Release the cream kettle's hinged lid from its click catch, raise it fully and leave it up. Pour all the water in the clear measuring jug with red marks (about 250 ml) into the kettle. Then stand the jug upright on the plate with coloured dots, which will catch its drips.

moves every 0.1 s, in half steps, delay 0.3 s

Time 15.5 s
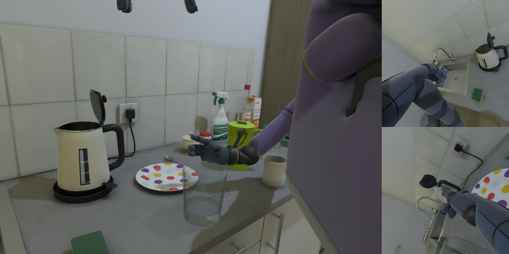C515 R510570434444479420417519553000t559581568i526561598m507561598e604524460 L486479356500600500600500493083t517511604i526408607m507408607e512447278

R498508463i500488490m500488490
R499502472i500488489m500488489
R500498486i500488487m500488487
R503496493i500497497m500497497
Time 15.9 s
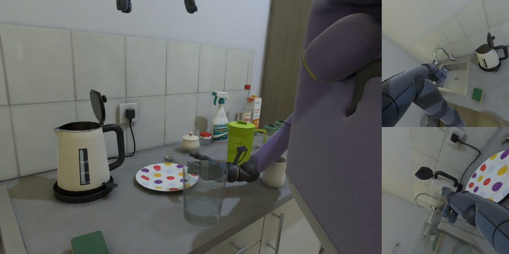C515 R509580425444479420417519553000t559581568i526545589m507545589e601533452 L486479356500600500600500493083t517511604i526408607m507408607e512447278

Rt499500500i500500499m500500499
Rt498501500i500499498m500499498
Rt497502500i500498496m500498496
Rt496502500i500498494m500498494
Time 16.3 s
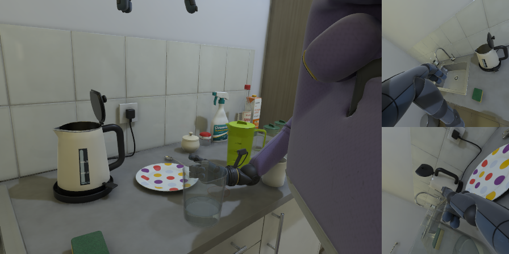C515 R509580421444479420417519553000t559581568i526532576m507532576e601534450 L486479356500600500600500493083t517511604i526408607m507408607e512447278

Rt496502499i500498492m500498492
Ri500498492m500498492
Rt497501499i500498491m500498491
Rt497501500i500499491m500499491
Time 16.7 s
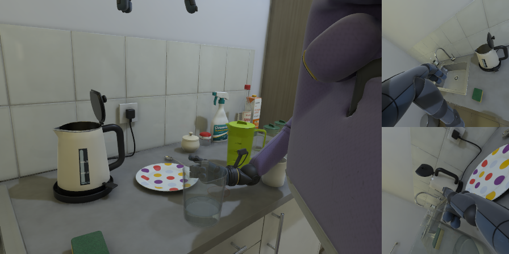C515 R509580421444479420417519553000t556583567i526531573m507531573e601534450 L486479356500600500600500493083t517511604i526408607m507408607e512447278

Ri500499491m500499491
Rt498501500i500499491m500499491
Ri500499491m500499491
Ri500500491m500500491
